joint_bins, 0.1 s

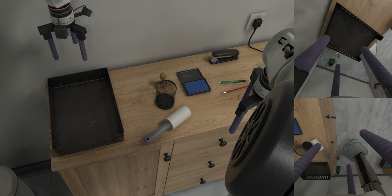R joints 147 5 2 87 14 -70 21, 659 -265 284, 0 0 -100, 0 -100 0, 116. L joints 148 9 -5 90 12 -68 10, 640 346 272, 0 0 -100, -4 -100 0, 94. Torso joints 748. Camera 169 -197 884, 54 29 -79, 48 -87 2

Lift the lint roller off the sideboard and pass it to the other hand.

128 128 128 128 128 128 128 255 127 126 134 131 125 131 120 187 128
